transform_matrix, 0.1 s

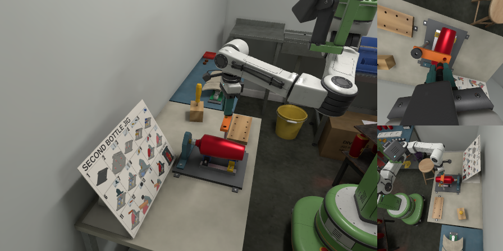R 689 249 273, 0 -1 -100, -46 89 0, 18. Base. Camera 589 1135 797, 22 -79 -57, -95 -30 4
matrix: -0.889 -0.458 -0.003 0.689 -0.458 0.889 -0.007 0.249 0.006 -0.005 -1.000 0.273; gripper: 0.018
base: 0.000 0.000 0.000

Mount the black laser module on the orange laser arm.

matrix: -0.865 -0.501 -0.003 0.690 -0.501 0.865 -0.006 0.263 0.005 -0.004 -1.000 0.258; gripper: 0.000
